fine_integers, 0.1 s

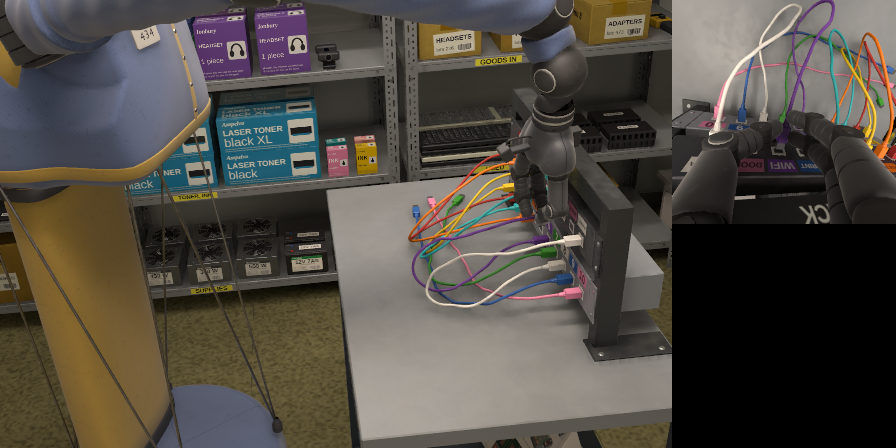R 872 -164 167, -6 22 -97, -48 85 22, 5, tips 0 -13 175, 15 13 177, -15 16 178. Base. Camera 882 -1336 802, -25 83 -49, 96 25 -7
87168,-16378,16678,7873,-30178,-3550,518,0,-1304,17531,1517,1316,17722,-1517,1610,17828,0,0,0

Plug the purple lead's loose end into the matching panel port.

87463,-16398,16552,8011,-30021,-4237,0,0,-346,17065,1517,590,17436,-1517,538,17410,0,0,0
